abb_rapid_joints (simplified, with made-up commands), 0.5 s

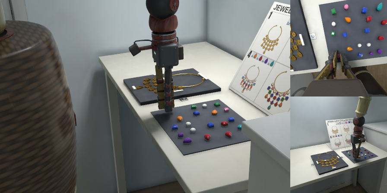R joints -18 36 42 89 -1 12 33, 506 152 819, 1 0 -100, -25 -97 0, 11. Torso joints 373. Camera 57 -674 1246, 39 83 -39, 89 -44 -6
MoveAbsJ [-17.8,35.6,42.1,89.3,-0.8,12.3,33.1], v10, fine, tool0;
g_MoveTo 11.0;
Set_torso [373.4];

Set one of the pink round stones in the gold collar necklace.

MoveAbsJ [-22.3,37.6,37.5,83.7,-1.0,20.6,35.8], v150, fine, tool0;
g_MoveTo 0.0;
